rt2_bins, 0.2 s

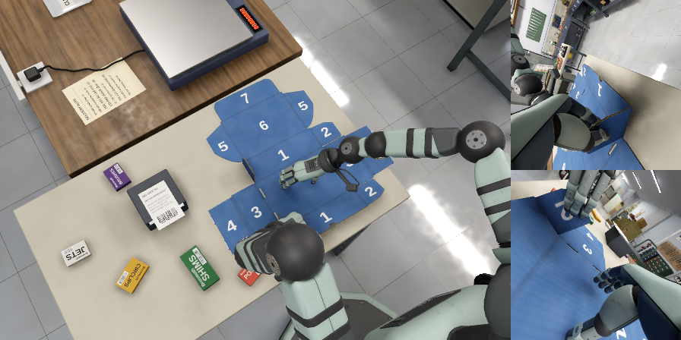R 535 6 21, 6 15 -99, 28 95 16, 75, tips 11 -6 104, 18 82 105, 3 82 105, -10 82 102. L 424 103 63, 26 1 -97, -6 100 -1, 0, tips 12 -32 104, 15 -42 105, 3 -42 106, -11 -41 103. Base. Camera 212 340 1210, 32 -19 -93, -45 -89 3

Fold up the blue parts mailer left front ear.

0 128 128 128 128 128 128 67 129 129 128 128 128 128 128 128 128 128 128 128 135 129 129 127 155 127 255 128 128 128 128 128 128 128 128 128 128 128 128 128 128 128
